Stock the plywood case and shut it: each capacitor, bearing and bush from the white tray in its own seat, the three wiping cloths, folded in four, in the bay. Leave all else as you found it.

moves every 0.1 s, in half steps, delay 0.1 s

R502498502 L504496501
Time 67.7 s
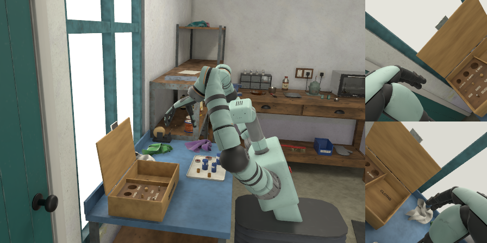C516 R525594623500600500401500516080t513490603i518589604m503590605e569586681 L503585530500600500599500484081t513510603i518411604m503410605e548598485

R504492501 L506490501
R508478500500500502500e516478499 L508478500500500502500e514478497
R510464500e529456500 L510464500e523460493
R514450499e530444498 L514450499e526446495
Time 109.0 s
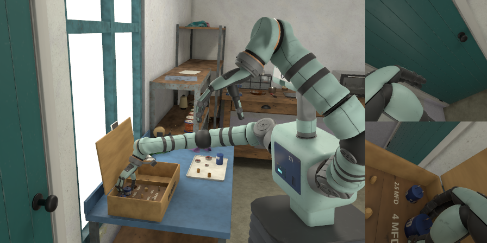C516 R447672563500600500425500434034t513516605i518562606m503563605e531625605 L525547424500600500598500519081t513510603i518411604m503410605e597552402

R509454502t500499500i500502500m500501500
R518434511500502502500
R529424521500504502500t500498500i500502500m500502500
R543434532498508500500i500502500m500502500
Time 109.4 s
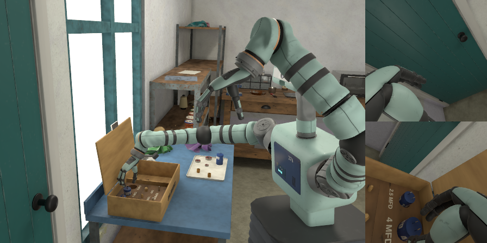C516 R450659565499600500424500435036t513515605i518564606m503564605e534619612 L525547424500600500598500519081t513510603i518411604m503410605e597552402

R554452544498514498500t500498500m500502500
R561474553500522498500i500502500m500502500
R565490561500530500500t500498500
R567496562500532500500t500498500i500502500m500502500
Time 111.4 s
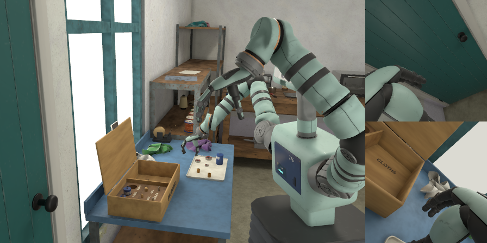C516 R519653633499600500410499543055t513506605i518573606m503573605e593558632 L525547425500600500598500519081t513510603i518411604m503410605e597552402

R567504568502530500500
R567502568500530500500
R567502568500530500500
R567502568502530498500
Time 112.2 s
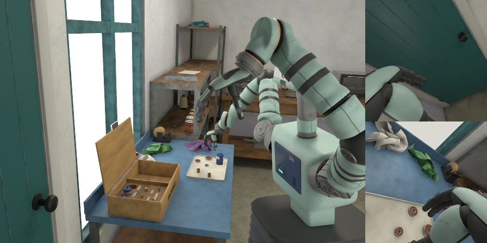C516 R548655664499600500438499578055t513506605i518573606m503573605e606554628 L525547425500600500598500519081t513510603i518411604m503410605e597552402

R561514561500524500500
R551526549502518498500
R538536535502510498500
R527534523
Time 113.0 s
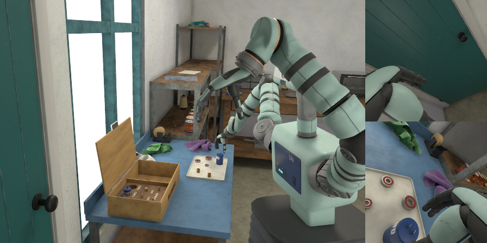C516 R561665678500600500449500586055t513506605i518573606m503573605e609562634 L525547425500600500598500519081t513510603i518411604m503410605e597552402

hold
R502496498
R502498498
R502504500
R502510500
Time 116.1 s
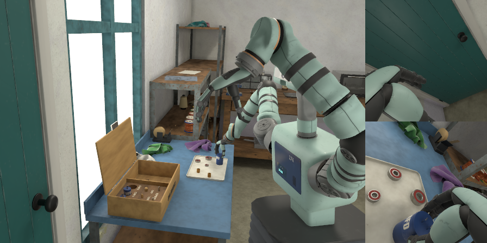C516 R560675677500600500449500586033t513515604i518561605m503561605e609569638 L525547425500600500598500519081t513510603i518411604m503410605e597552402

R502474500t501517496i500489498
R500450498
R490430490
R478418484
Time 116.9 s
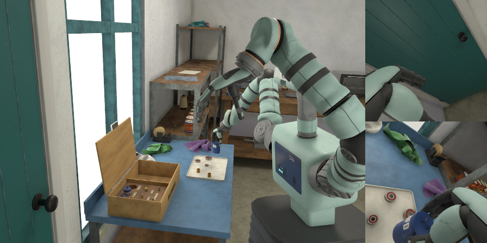C516 R551653670500600500445500584033t513515604i518561605m503561605e603551626 L525547424500600500598500519081t513510603i518411604m503410605e597552402

R439482437500470500500
R436486433498468502500
R435488431498470502500
R436488433498470502500
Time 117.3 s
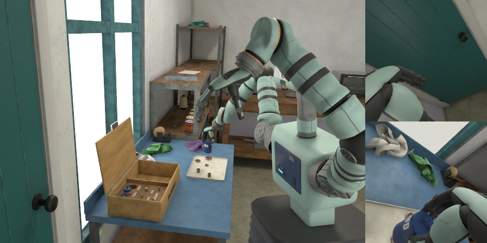C516 R537649656500600500428500570033t513515604i518561605m503561605e598549624 L525547425500600500598500519081t513510603i518411604m503410605e597552402

R438488433498468500500
R438486433500468500500
R436486433500470502500
R436486433498470502500e469510506
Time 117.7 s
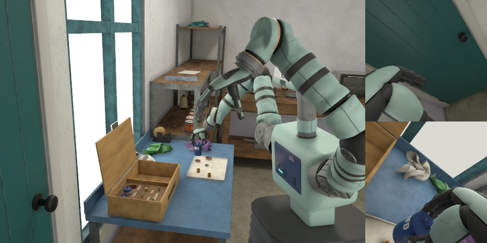C516 R523647641501600501414500551033t513515604i518561605m503561605e591549623 L525547425500600500598500519081t513510603i518411604m503410605e597552402

R436488435498468502500e477522519
R439490439498468502500e479530527
R442492444498468500500e472528522
R443492450500468500500e467528519
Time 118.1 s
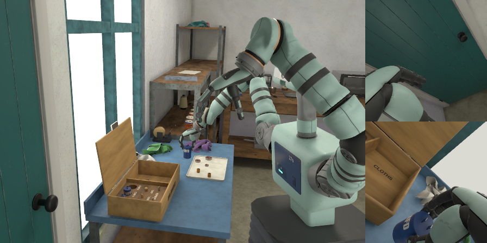C516 R509646627501600500404500529033t513515604i518561605m503561605e585554627 L525547425500600500598500519081t513510603i518411604m503410605e597552402

R446494452500468502500e467534521
R446496452498468502500
R446496452498468502500
R446498452500466502500
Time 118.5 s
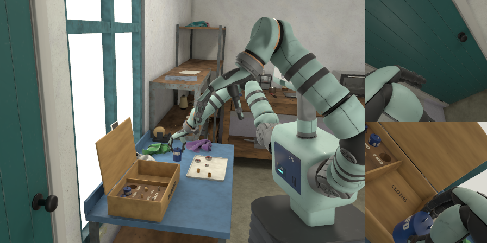C516 R496646616501600500400501505033t513515604i518561605m503561605e579564633 L525547424500600500598500519081t513510603i518411604m503410605e597552402

R448496455500468502500e481676579
R449494461498472502500e470710563
R447496460498470502500
R447498447500466500500
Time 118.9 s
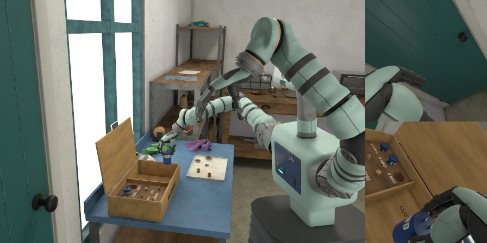C516 R484645606500600500402500482033t513515604i518561605m503561605e571599644 L525547425500600500598500519081t513510603i518411604m503410605e597552402

R446498445500466500500
R446496445500468502500
R447496449500468502500
R448496451500470502500
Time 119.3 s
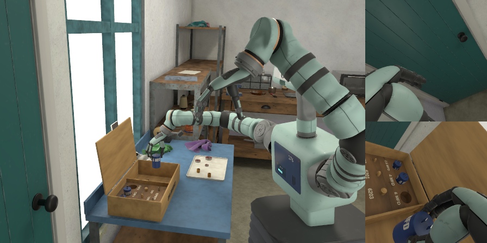C516 R472646595501600500410501457033t513515604i518561605m503561605e556613636 L525547424500600500598500519081t513510603i518411604m503410605e597552402

R444500452500472502500
R438506453500476502500
R436516454500480502500
R440526457500486502500
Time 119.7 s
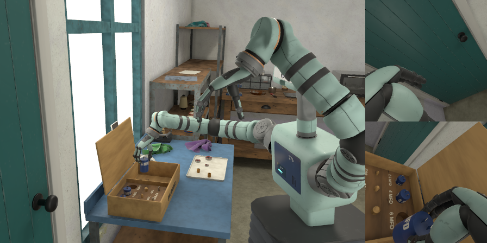C516 R458647584501600500420500439033t513515604i518561605m503561605e541619622 L525547425500600500598500519081t513510603i518411604m503410605e597552402

R459538469500492502500
R479548486
R493544497
R500532502
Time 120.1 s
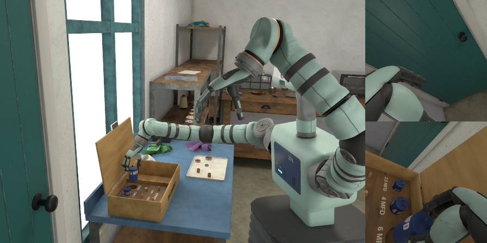C516 R450657578500600500424500435033t513515604i518561605m503561605e536624614 L525547424500600500598500519081t513510603i518411604m503410605e597552402

R504518501500500500500
R502504502
hold
hold
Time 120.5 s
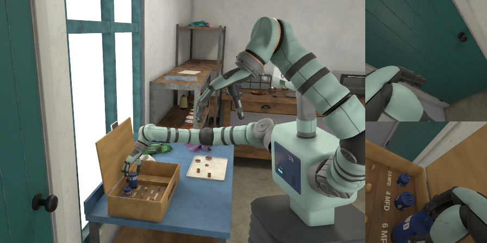C516 R450661578500600500424500435033t513515604i518561605m503561605e536625613 L525547425500600500598500519081t513510603i518411604m503410605e597552402

hold
R502498502
R502504502
R502506500
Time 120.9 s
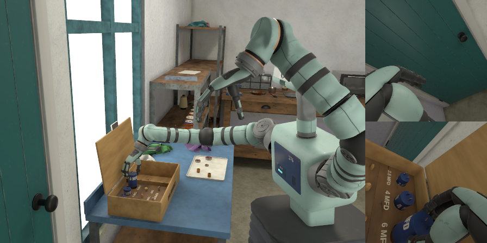C516 R450662579500600500424500435033t513515604i518561605m503561605e536625613 L525547424500600500598500519081t513510603i518411604m503410605e597552402

R502506500
R502506502
R502506500
R502506500
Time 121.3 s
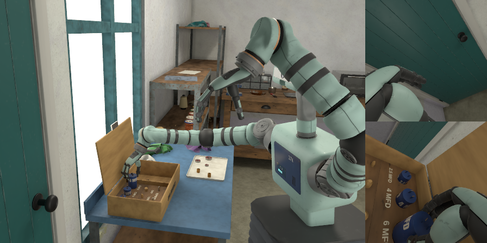C516 R450664579500600500424500435033t513515604i518561605m503561605e536626613 L525547424500600500598500519081t513510603i518411604m503410605e597552402

R504508499
R504508499
R502506500
R502506500
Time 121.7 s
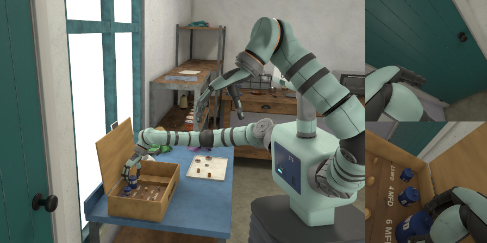C516 R450666579500600500424500435033t513515604i518561605m503561605e537627612 L525547424500600500598500519081t513510603i518411604m503410605e597552402

R502506500
R504506499
R504506499
R502506500
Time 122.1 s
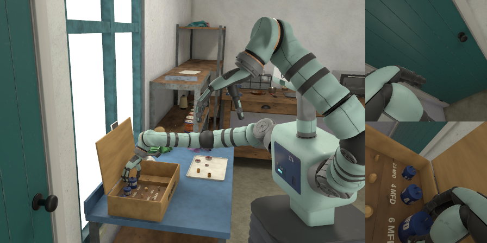C516 R450669579500600500424500435033t513515604i518561605m503561605e537629612 L525547424500600500598500519081t513510603i518411604m503410605e597552402

R502506502
R502506500
R504506499
R504502499
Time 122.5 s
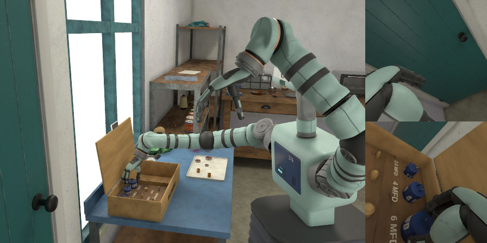C516 R450671579500600500424500435033t513515604i518561605m503561605e537630612 L525547424500600500598500519081t513510603i518411604m503410605e597552402

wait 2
Rt501514497i499491498m501494498
Rt500505499i499497499m501498499
Rt500499500i500501500m500501500
Rt500499500
Rt500499500i501502500m499502500
Rt500498500i500502500m500503500
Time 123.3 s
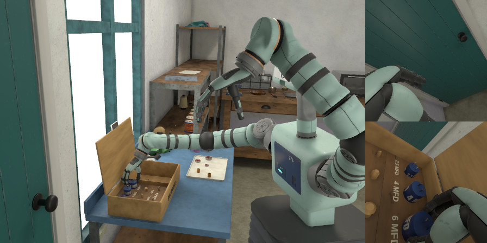C516 R450671579500600500424500435039t513512604i518564605m503564605e537630612 L525547424500600500598500519081t513510603i518411604m503410605e597552402

Rt500497500i500503500m500503500
hold
Rt501500500i500502500m500502500
Rt500501500
Rt500502500
Rm501500500
hold
R502494500
R504478501
R507456503498500502500t500499500i500501500m500501500
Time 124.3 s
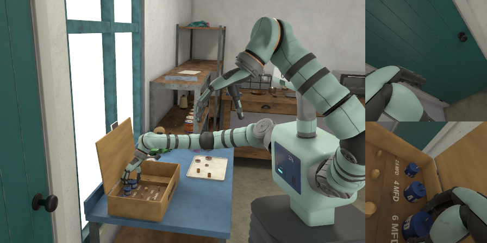C516 R450670579500600500424500435041t513512604i518566605m504566605e537629612 L525547424500600500598500519081t513510603i518411604m503410605e597552402

R516434509
R529424521t500498500i500502500m500502500
R543436534500506500500
R558456546500514498500t500498500m500502500
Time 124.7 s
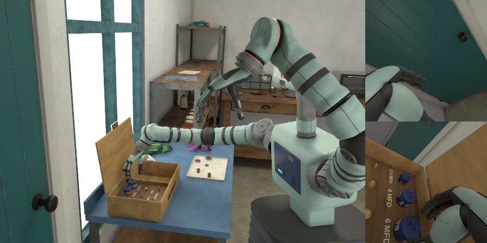C516 R454657582499600500424499435043t513511604i518567605m504567605e542623621 L525547424500600500598500519081t513510603i518411604m503410605e597552402

R568476554500522498500
R573492559498526498500i499502500m500502500
R574500563498528500500t500499500m500501500
R576502562500530500500t500498500m500501500
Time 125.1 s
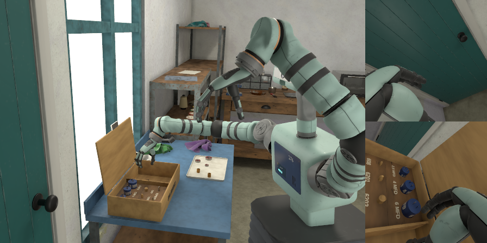C516 R468653594499600499414499449046t513510604i518569605m504569605e558617636 L525547425500600500598500519081t513510603i518411604m503410605e597552402

R576500562500530498500i500501500m500501500
R576500562500530498500i500501500m500502500
R573500561500530498500t500499500e577422530 Le496502501
R572500557500528498500t500499500i500502500e573450520 Le498502500
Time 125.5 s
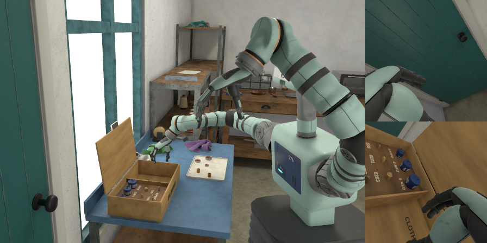C516 R484654608499600500405499470049t513508604i517570605m504570605e576602646 L525547425500600500598500519081t513510603i518411604m503410605e597552402

R572502555500526498500t500499500m500501500e579500517
R575502561500528500500t500499500
R574500565500530500500t500498500m500501500
R574498567502530500500i500501500m500501500
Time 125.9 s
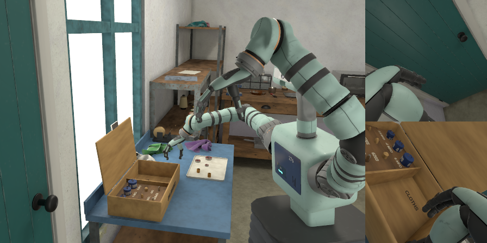C516 R499655621499600499400499491051t513507604i517572605m504571605e595607649 L525547424500600500598500519081t513510603i518411604m503410605e597552402

R571502572502528498500
R564504575502524498500
R556508579502520500500
R551510582500516500500
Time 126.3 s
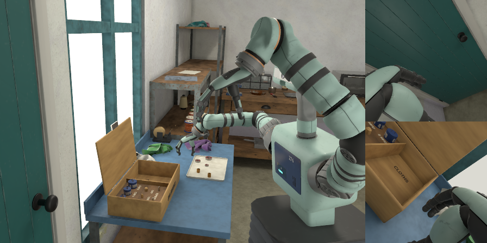C516 R513656636499600500400499510053t513506604i517572605m504572605e611614649 L526547425500600500598500519081t513510603i518411604m503410605e597552402

R549512584500514500500
R549512584502514500500
R549510582502514498500
R549508582500514498500
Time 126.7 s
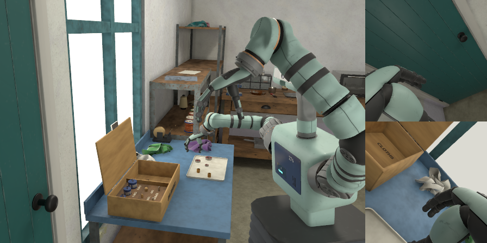C516 R524659655499600500402499520053t513506604i517572605m504572605e621618647 L525547425500600500598500519081t513510603i518411604m503410605e597552402

R549510582500516500500
R547510580502516500500
R547510580502514500500
R549510580502514500500
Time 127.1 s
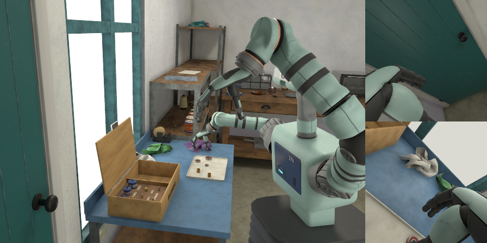C516 R534661673499600499405500531053t513506604i517572605m504572605e626620645 L525547425500600500598500519081t513510603i518411604m503410605e596552402

R545520573502512500500
R541532563502510500500
R532546547
R524554530
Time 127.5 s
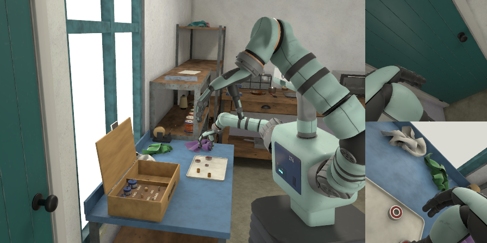C516 R543668689499600500408500539053t513506604i517572605m504572605e627625643 L525547425500600500598500519081t513510603i518411604m503410605e596552402

R516546517
R512534510
R509518506
hold
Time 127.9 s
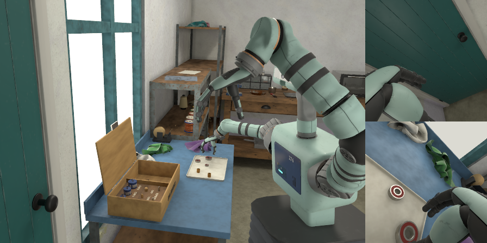C516 R546678693500600500408500539053t513506604i517572605m504572605e626630642 L525547425500600500598500519081t513510603i518411604m503410605e596552402

hold
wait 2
R502496498
R500496498
hold
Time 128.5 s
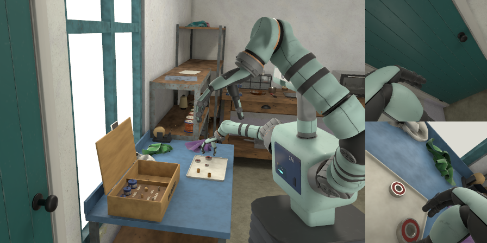C516 R546678693500600500408500539053t513506604i517572605m504572605e626630642 L525547425500600500598500519081t513510603i518411604m503410605e596552402

R502496498
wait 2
R502500500
R502506498
R504514497500502500500
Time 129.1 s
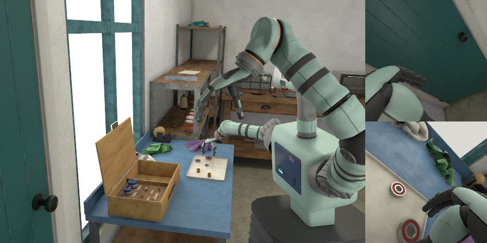C516 R546679693500600500408500539053t513506604i517572605m504572605e626630642 L525547425500600500598500519081t513510603i518411604m503410605e596552402

R504516497t500501500i500499500
R504518497
R502518498
R502512500
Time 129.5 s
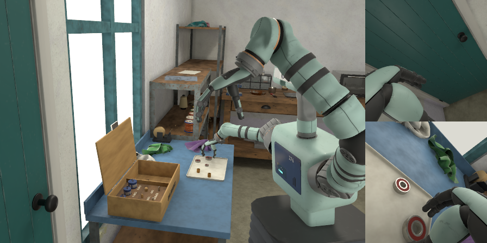C516 R546683692500600500408500540053t513507604i517572605m504572605e626633641 L525547425500600500598500519081t513510603i518411604m503410605e596552402

R504504499
R504500499
hold
hold
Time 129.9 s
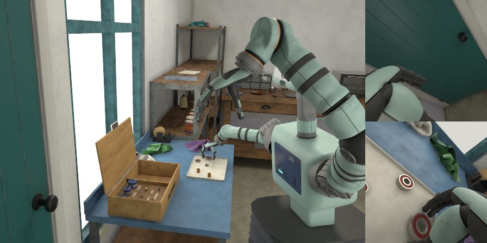C516 R546685693500600500408500540052t513507604i517572605m504572605e626633641 L525547425500600500598500519081t513510603i518411604m503410605e596552402

Rt500503500i500497500m500497500
Rt500505500i500495500m500495500
Rt500505500i500495500
Rt500505500i500495500m500495500
Rt500504500i500495500m500495500
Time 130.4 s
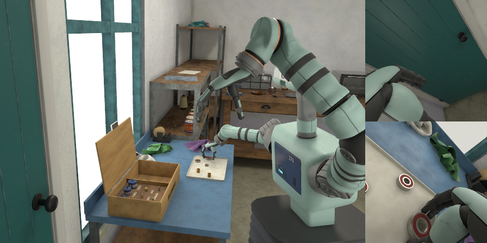C516 R546685693500600500408500540042t513512604i517566605m504567605e626633641 L525547425500600500598500519081t513510603i518411604m503410605e596552402

Rt500504500i500495500m500495500
Rt500504500i500495500m500495500
Rt500501500i501500500m500495500
Rt500499500i500499500m499500500
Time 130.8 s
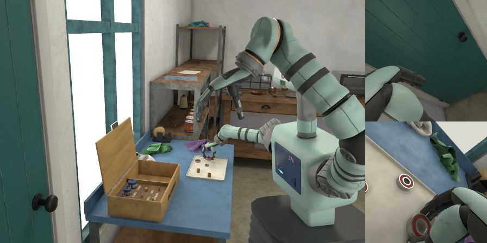C516 R546685693500600500408500540036t513513605i518563605m503562605e626633641 L525547425500600500598500519081t513510603i518411604m503410605e596552402

Rt500506499i500496499m500499499
Rt501513498i500492498m500498499
hold
Rt501512498i500492499m500496499
hold
Ri499492499
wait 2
R499476496
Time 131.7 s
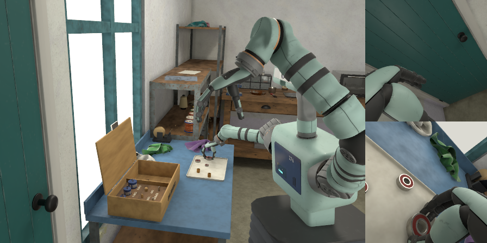C516 R546685693500600500408500540033t513515604i518561605m503562605e626633641 L525547425500600500598500519081t513510603i518411604m503410605e596552402

R496452493498500500500
R489432486
R481422475t500512498e502464512
R472424463500498500500t500514497i499491498m501495499
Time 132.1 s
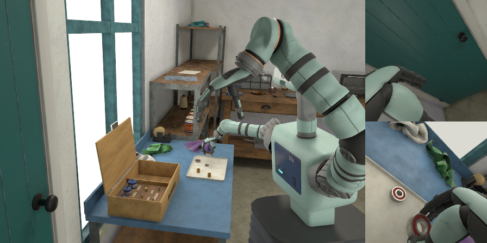C516 R543672690500600499408500540033t513515604i518561605m503562605e627627643 L525547425500600500598500519081t513510603i518411604m503410605e597552402

R466436452500496500500t501515497i499489498
R463454438500492500500t501516497
R461470426500488500500
R460480420500486500500
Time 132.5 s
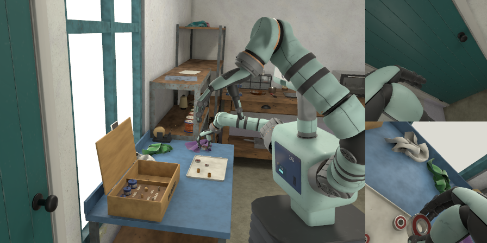C516 R535662677500600500406500535033t512516604i518561606m504562605e626620645 L525547425500600500598500519081t513510603i518411604m503410605e597552402

R459482418498486500500
R461484418498486500500
R459484418498486500500
R459484418498486502500
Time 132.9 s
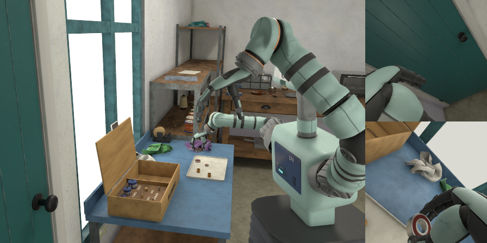C516 R526659659501600500403501525033t512516604i518561606m504562605e621617647 L525547425500600500598500519081t513510603i518411604m503410605e597552402

R459484418500486502500
R459484418500486500500
R459484418498486500500
R459484418498488500500
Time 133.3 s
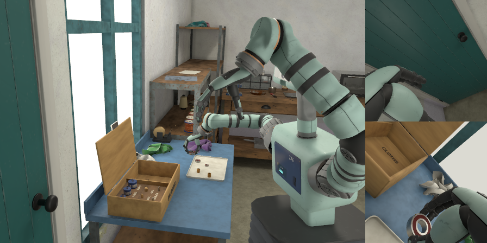C516 R516657641500600500401500514033t512516604i518561606m504562605e613613649 L525547425500600500598500519081t513510603i518411604m503410605e597552402

R459484418500488500500
R458486421500486500500
R454490421498486502500
R452494422498486502500
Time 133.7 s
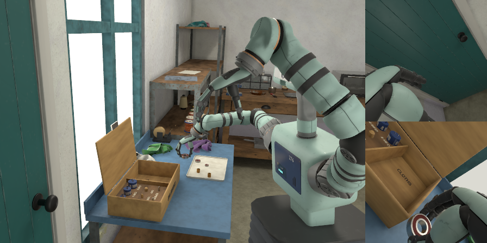C516 R507655623500600500400500505033t512516604i518561606m504562605e599606650 L525547425500600500598500519081t513510603i518411604m503410605e597552402

R450496424498486500500
R459496439498490500500
R470494453500492502500
R475494458500492502500e449448480
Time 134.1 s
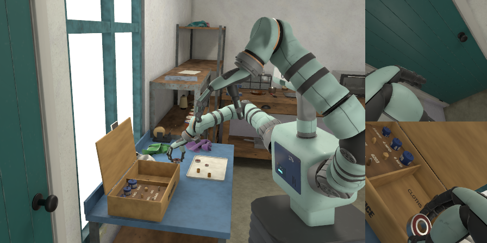C516 R497655609500600500400500497033t512516604i518561606m504562605e583594647 L525547425500600500598500519081t513510603i518411604m503410605e597552402

R474494462498494500500e452476483
R469494457498494500500e458542496
R463496446500490500500
R457498435500488500500
